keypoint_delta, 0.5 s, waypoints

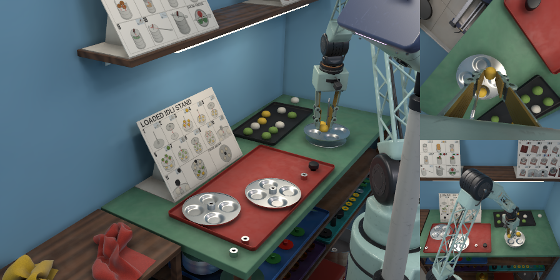R 447 795 1795, -1 99 12, -100 0 -5, 36. Camera 1715, -1 43 90, 100 2 0

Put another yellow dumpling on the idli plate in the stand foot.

R533509495496500494505500496
